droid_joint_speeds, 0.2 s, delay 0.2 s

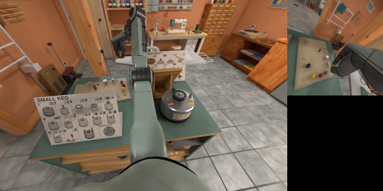R joints -25 85 47 36 -106 -43, 693 430 345, 1 5 -100, 6 100 5, 0, tips 19 43 149, 21 69 151, 8 54 78, -13 51 69. Torso joints 455. Base. Head 21 45. Camera 106 30 638, 66 25 -71, 36 -93 0

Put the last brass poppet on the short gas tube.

[0.00, -0.02, 0.08, 0.01, -0.04, 0.03, 1.00, 0.000, 0.000, 0.000, 0.000, 0.000, 0.000, 0.000, 0.000, 0.000, 0.000, 0.000, 0.000, 0.000, -0.043, 0.000, -0.10, 0.00, 0.00]
